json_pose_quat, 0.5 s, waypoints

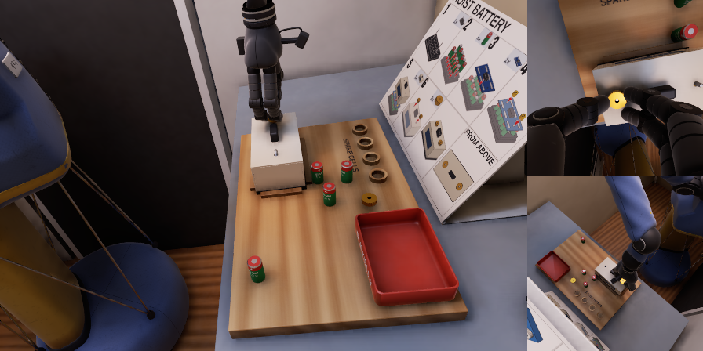R 595 -432 129, 0 0 -100, -69 -72 0, 16, tips 0 -18 174, 15 20 176, -15 20 176. Base. Camera 287 -1038 515, 30 71 -64, 86 -50 -15
{"arm": {"position": [0.595, -0.432, 0.129], "rotation": [0.001, -0.928, 0.372, 0.001], "gripper": 0.016, "thumb": [0.000, -0.018, 0.174], "index": [0.015, 0.020, 0.176], "middle": [-0.015, 0.020, 0.176]}, "base": [0.000, 0.000, 0.000]}

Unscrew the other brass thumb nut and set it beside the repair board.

{"arm": {"position": [0.596, -0.435, 0.129], "rotation": [0.000, -0.646, 0.764, 0.000], "gripper": 0.031, "thumb": [0.000, -0.027, 0.177], "index": [0.015, 0.025, 0.178], "middle": [-0.015, 0.026, 0.178]}, "base": [0.000, 0.000, 0.001]}
